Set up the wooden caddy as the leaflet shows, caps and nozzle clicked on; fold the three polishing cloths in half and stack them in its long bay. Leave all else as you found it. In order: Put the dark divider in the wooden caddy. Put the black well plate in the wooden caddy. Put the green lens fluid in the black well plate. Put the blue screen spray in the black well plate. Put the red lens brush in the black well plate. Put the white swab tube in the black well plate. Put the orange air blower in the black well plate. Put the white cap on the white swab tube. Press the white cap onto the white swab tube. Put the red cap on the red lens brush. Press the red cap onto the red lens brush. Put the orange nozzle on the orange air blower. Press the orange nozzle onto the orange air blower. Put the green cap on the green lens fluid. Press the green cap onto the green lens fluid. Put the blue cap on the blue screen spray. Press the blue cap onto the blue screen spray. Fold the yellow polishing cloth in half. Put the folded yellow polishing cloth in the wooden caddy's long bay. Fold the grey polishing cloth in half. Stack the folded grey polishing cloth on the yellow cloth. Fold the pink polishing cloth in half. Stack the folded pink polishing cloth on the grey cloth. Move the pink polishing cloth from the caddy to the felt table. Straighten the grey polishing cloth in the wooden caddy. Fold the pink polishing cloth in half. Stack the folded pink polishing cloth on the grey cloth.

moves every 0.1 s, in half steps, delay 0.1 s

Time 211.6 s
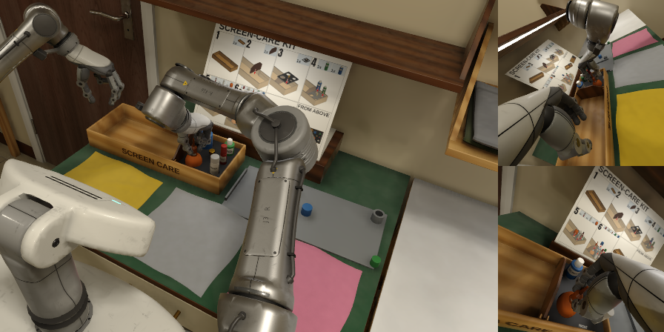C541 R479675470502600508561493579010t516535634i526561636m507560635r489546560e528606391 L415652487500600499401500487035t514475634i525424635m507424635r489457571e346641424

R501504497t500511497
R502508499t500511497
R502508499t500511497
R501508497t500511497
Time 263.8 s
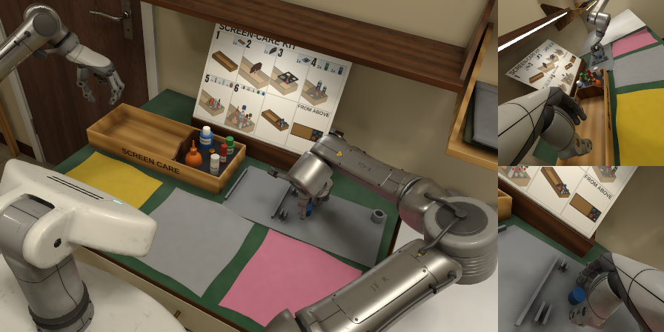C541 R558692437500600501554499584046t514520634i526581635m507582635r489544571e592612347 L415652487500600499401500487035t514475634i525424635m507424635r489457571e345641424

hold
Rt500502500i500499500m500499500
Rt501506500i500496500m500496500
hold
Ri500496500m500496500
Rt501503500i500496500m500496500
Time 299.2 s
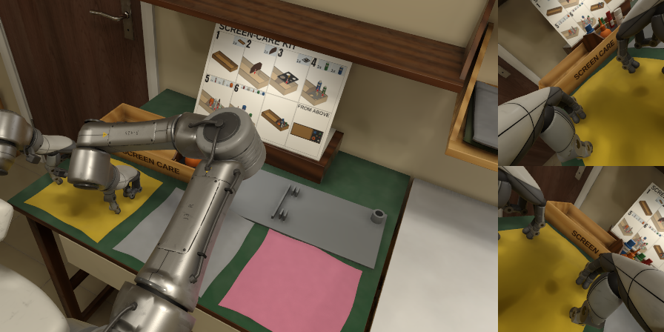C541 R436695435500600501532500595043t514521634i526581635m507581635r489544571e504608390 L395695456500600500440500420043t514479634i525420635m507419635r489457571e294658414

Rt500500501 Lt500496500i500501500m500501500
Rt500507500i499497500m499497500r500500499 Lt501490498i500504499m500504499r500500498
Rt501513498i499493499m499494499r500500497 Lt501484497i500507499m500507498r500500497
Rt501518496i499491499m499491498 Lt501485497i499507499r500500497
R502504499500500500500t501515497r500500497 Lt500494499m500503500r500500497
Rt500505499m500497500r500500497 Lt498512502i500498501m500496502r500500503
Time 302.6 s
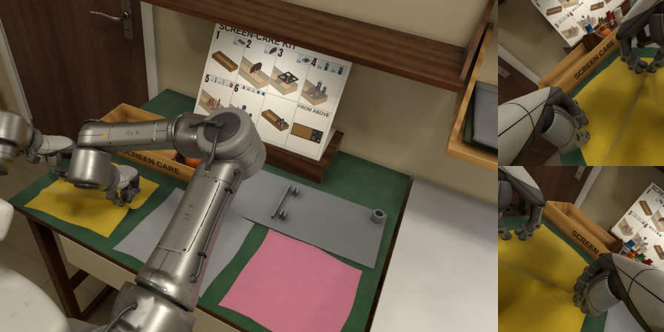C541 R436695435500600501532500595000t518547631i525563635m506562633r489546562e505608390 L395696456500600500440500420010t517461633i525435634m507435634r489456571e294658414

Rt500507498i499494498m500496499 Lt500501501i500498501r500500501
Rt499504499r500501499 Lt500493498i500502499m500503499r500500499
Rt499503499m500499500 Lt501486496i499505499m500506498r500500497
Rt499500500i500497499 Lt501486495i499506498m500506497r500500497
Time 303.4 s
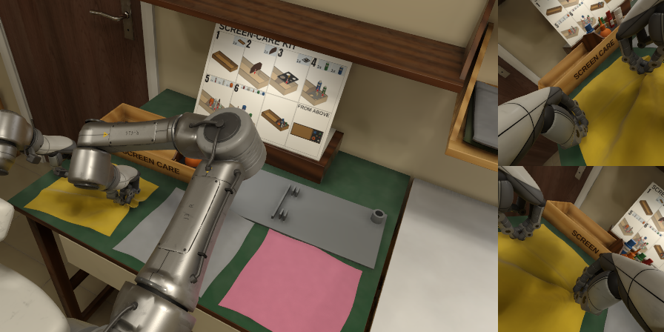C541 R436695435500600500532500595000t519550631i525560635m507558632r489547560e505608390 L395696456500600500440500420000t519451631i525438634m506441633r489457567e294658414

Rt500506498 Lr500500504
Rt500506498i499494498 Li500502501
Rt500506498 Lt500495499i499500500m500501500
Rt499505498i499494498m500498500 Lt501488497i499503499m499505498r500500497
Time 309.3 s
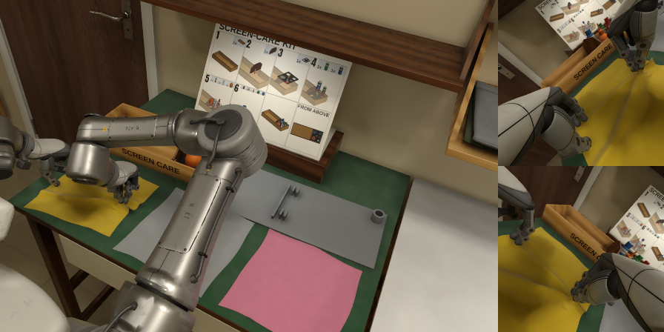C541 R436692435500600500532500595000t518548635i527555636m506550635r489546560e505606389 L393694452503600503440504420027t515471634i526427636m507428636r489457571e321709408

Rt502519492
Rt502519493
Rt502519493
Rt502519493
Rt502519492
Rt502519492
Rt502519492
Rt502519493
Rt502519493
Rt502519493
Rt502519492
Rt502519492
Rt502519492
Rt502519493
Rt502519493
Rt502519493
Rt502519492
Rt502519492
Rt502519492
Rt502519493
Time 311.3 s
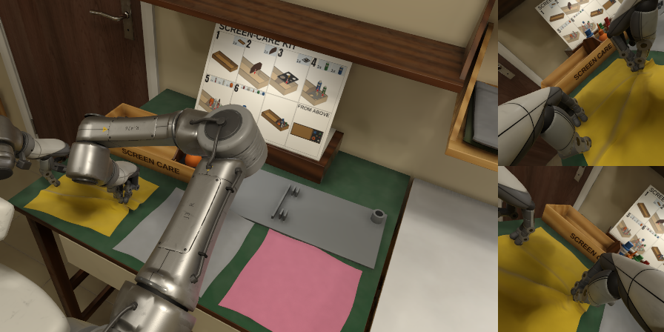C541 R436692435500600500532500595000t518549635i527555636m506550635r489546560e505606389 L393694452503600503440504420027t515471634i526427636m507428636r489457571e321709408

Rt502519493
Rt502519493
Rt502519492
Rt502519492
Rt502519492
Rt502519493
Rt502519493
Rt502519493
Rt502519492
Rt502519492
Rt502519492
Rt502519493
Rt502519493
Rt502519493
Rt502519492
Rt502519492
Rt502519492
Rt502519493
Rt502519493
Rt502519493
Rt502519492
Rt502519492
Rt502519492
Rt502519493
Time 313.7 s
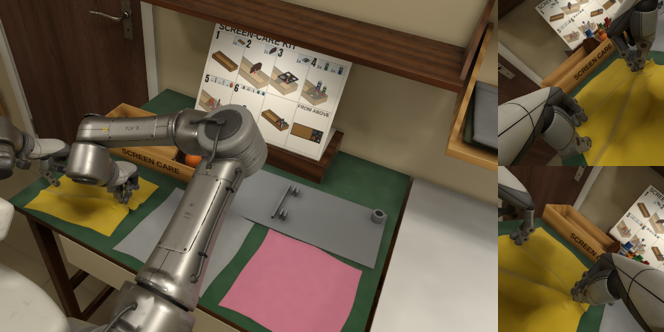C541 R436692435500600500532500595000t518549635i527555636m506550635r489546560e505606389 L393694452503600503440504420027t515471634i526427636m507428636r489457571e321709408

Rt502519493
Rt502519493
Rt502519492
Rt502519492
Rt502519492
Rt502519493
Rt502519493
Rt502519493
Rt502519492
Rt502519492
Rt502519492
Rt502519493
Rt502519493
Rt502519493
Rt502519492
Rt502519492
Rt502519492
Rt502519493
Rt502519493
Rt502519493
Rt502519492
Rt502519492
Rt502519492
Rt502519493
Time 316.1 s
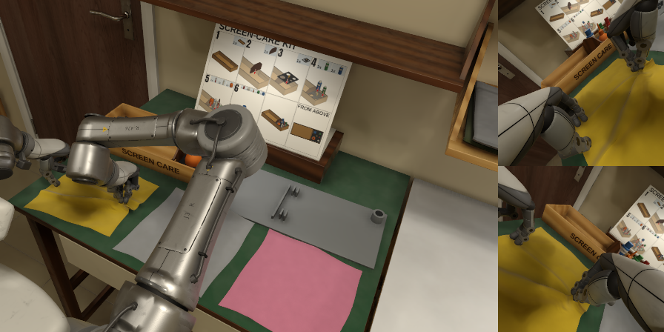C541 R436692435500600500532500595000t518549635i527555636m506550634r489546560e505606389 L393694452503600503440504420027t515471634i526427636m507428636r489457571e321709408

Rt502519493
Rt502519493
Rt502519492
Rt502519492
Rt502519492
Rt502519493
Rt502519493
Rt502519493
Rt502519492
Rt502519492
Rt502519492
Rt502519493
Rt502519493
Rt502519493
Rt502519492
Rt502519492
Rt502519492
Rt502519493
Rt502519493
Rt502519493
Rt502519492
Rt502519492
Rt502519492
Rt502519493
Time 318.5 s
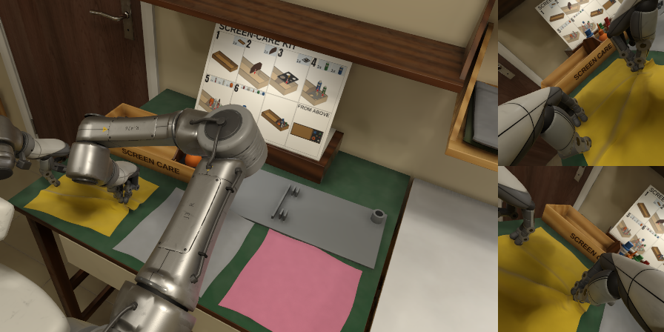C541 R436692435500600500532500595000t518549635i527555636m506550634r489546560e505606389 L393694452503600503440504420027t515471634i526427636m507428636r489457571e321709408

Rt502518493
Rt502519493
Rt502519492
Rt502519492
Rt502519492
Rt502518493
Rt502518493
Rt502518493
Rt502519493
Rt502519493
Rt502519493
Rt502519492
Rt502519492
Rt502519492
Rt502518493
Rt502518493
Rt502518493
Rt502519493
Rt502519493
Rt502519493
Rt502519492
Rt502519492
Rt502518492
Rt502518493
Rt502518493
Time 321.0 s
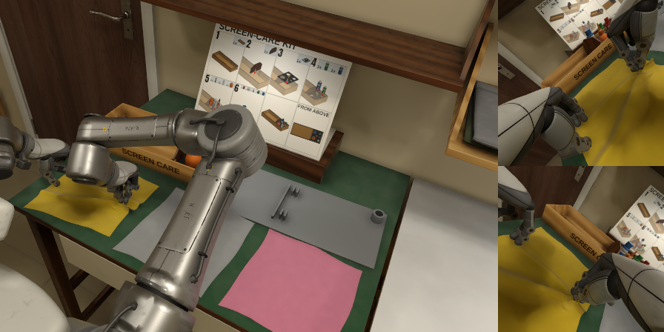C541 R436692435500600500532500595000t518549635i527555636m506550634r489546560e505606389 L393694452503600503440504420027t515471634i526427636m507428636r489457571e321709408

Rt502518493
Rt502519493
Rt502519493
Rt502519493
Rt502518493
Rt502518493
Rt502518493
Rt502518493
Rt502518493
Rt502518493
Rt502518493
Rt502518493
Rt502518493
Rt502518493
Rt502518493
Rt502518493
Rt502518493
Rt502518493
Rt502518493
Rt502518493
Rt502518493
Rt502518493
Rt502518493
Rt502518493
Rt502518493
Rt502518493
Rt502518493
Rt502518493
Rt502518493
Rt502518493
Rt502518493
Rt502518493
Rt502518493
Rt502518493
Rt502518493
Rt502518493
Rt502518493
Rt502518493
Rt502518493
Rt502518493
Rt502518493
Rt502518493 L501500497e518516496
Rt502518493 L501502497502500499500e536532489
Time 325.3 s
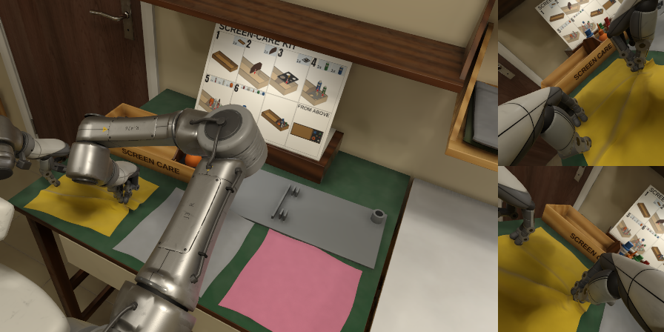C541 R436692435500600500532500595000t518549635i527555636m506550634r489546560e505606389 L393695452503600503440504420027t515471634i526427636m507428636r489457571e323710408

Rt502518493 L501504497504500499500e554544485
Rt502518493 L501506497504500499500e558544484
Rt502518493 Le546534486
Rt502518493 L501506497502500499500
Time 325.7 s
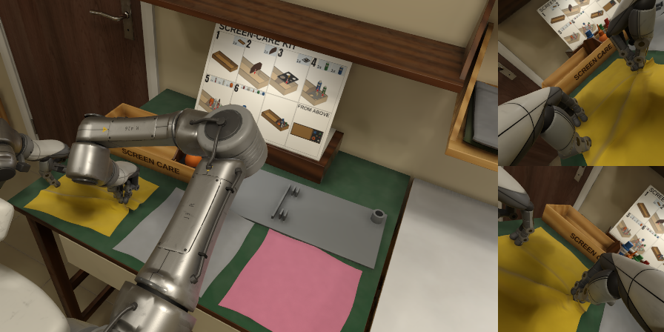C541 R436692435500600500532500595000t518549635i527555636m506550634r489546560e505606389 L393695452504600505440507420027t515471634i526427636m507428636r489457571e333718405

Rt502518493
Rt502518493
Rt502518493
Rt502518493
Rt502518493 L504506499t500502501
Rt502518493
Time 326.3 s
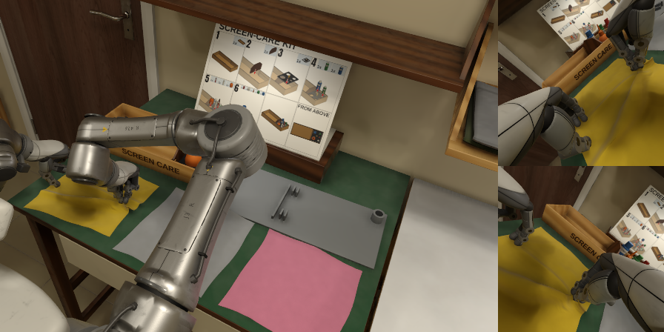C541 R436692435500600500532500595000t518549635i527555636m506550634r489546560e505606389 L393695452504600506441507420027t515471634i526427636m507428636r489457571e334718405

Rt502518493
Rt502518493
Rt502518493
Rt502518493
Rt502518493
Rt502518493
Rt502518493
Rt502518493
Rt502518493
Rt502518493
Rt502518493
Rt502518493
Rt502518493
Rt502518493
Rt502518493
Rt502518493
Rt502518493
Rt502518493 Lt500502501
Rt502518493
Rt502518493
Rt502518493
Rt502518493
Rt502518493
Rt502518493
Rt502518493
Rt502518493
Rt502518493
Rt502518493
Rt502518493
Rt502518493 Lt500502500
Rt502518493
Rt502518493
Rt502518493 Lt500502500
Rt502518493
Rt502518493
Rt502518493
Rt502518493
Rt502518493 Lt500502501
Rt502518493
Rt502518493
Rt502518493
Rt502518493
Rt502518493
Rt502518493
Rt502518493
Rt502518493 Lt500502501
Rt502518493
Rt502518493
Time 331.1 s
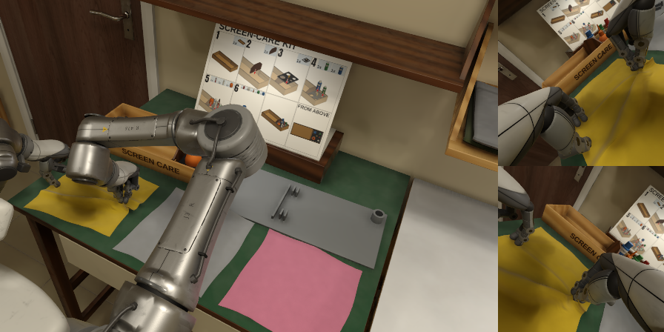C541 R436692435500600500532500595000t518549635i527555636m506550634r489546560e505606389 L393695452504600506441507420027t515471634i526427636m507428636r489457571e334718405

Rt502518493
Rt502518493
Rt502518493
Rt502518493
Rt502518493
Rt502518493
Rt502518493
Rt502518493
Rt502518493
Rt502518493
Rt502518493
Rt502518493
Rt502518493
Rt502518493
Rt502518493
Rt502518493
Rt502518493
Rt502518493
Rt502518493
Rt502518493
Rt502518493
Rt502518493
Rt502518493
Rt502518493 Lt500503501
Rt502518493
Rt502518493
Rt502518493 L501508497
Rt502518493
Rt502518493
Rt502518493
Rt502518493 Lt499503500
Rt502518493
Rt502518493
Rt502518493
Rt502518493
Rt502518493
Rt502518493
Rt502518493
Rt502518493
Rt502518493
Rt502518493
Rt502518493
Rt502518493
Rt502518493
Rt502518493 Lt499504501
Rt502518493
Rt502518493
Rt502518493
Rt502518493
Rt502518493
Rt502518493
Rt502518493
Rt502518493 L502508499500500500500
Rt502518493 L502508499496500501500e492498501
Rt502518493 L502508499495500504500e483490506
Rt502518493 L502508499495500504500e479486505
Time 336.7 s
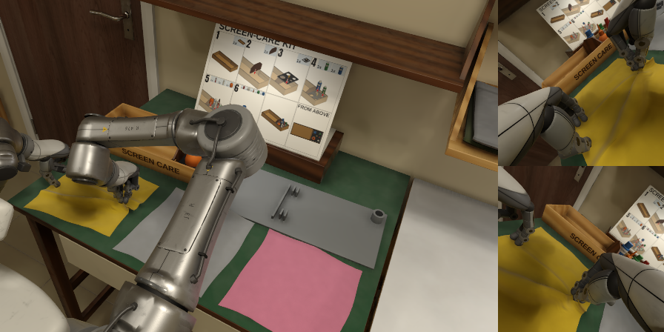C541 R436692435500600500532500595000t518549635i527555636m506550634r489546560e505606389 L393695452503600504441505420028t515471634i526427636m507428636r489457571e333717406

Rt502518493 Le481490500
Rt502518493 L501508497498500501500
Rt502518493 Lm500499500
Rt502518493 Li499500499
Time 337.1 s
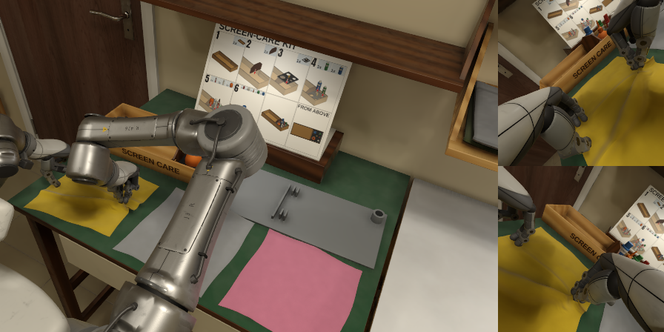C541 R436692435500600500532500595000t518549635i527555636m506550634r489546560e505606389 L393695452501600501441502420028t515471634i526427636m507428636r489457571e331715408

Rt502518493 Lt499503501
Rt502518493 Lm500499500
Rt502518493
Rt502518493
Rt502518493 Lt500500501m500502500
Rt502518493 Lt500499500i500499501m500501500
Rt502518493 Lt501492498i500502500m500504499r500500499
Rt502518493 Lt501485496i500507499m500507498r500500497
Rt502518493 Lt502482495i499508498m499508497
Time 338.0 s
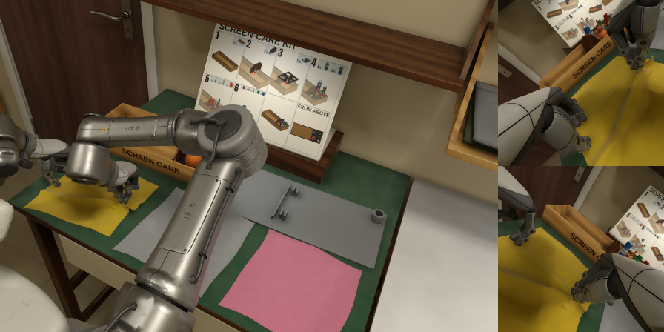C541 R436692435500600500532500595000t518549635i527555636m506550634r489546560e505606389 L393695452500600501441501420024t515469634i525427635m507430635r489457571e331715408

Rt502518493 Lt501486496i499508498r500500497
Rt502518493 Lt500493498i499507498m500504499r500500497
Rt502518493 Lt499497499i500507499r500500497
Rt502518493 Lt497511504i501497501m501496502r500500504
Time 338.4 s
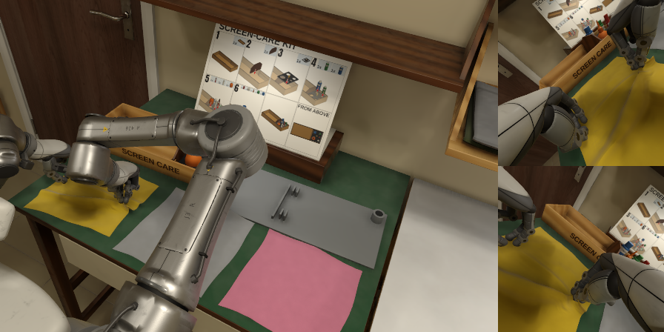C541 R436692435500600500532500595000t518549635i527555636m506550634r489546560e505606389 L393696452501600502441502420001t518452630i525433634m506437632r489456566e331715407

Rt502518493 Lt498505502i500500501m500499501r500500503
Rt502518493 Lt498511503i501496501m500496502r500500505
Rt502518493 Lt499501501i500499501m500500501r500500501
Rt502518493 Lt500494499i500502500m500503500r500499498
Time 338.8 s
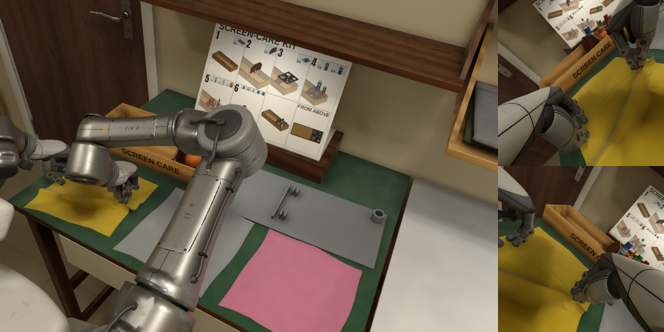C541 R436692435500600500532500595000t518549635i527555636m506550634r489546560e505606389 L393696452502600502441502420009t517459632i525432634m507435634r489457571e331715407

Rt502518493 Lt500489497i499505499m500506498r500500497
Rt502518493 Lt500489496i499506498r500500497
Rt502518493 Lt500493497m500505498r500500497
Rt502518493 Lt499501501i500503500m500500501r500500497
